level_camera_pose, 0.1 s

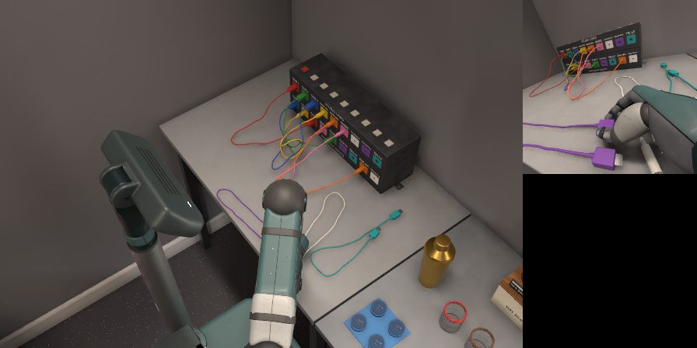R -18 1486 919, -46 59 66, 82 0 57, 7, tips 17 31 125, 16 63 125, 6 44 70. Base. Camera 1497, -5 78 62, 100 6 0
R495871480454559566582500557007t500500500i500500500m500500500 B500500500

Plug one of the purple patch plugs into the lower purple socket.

R497871483459579545573499568000t498506499i500495499m500500497
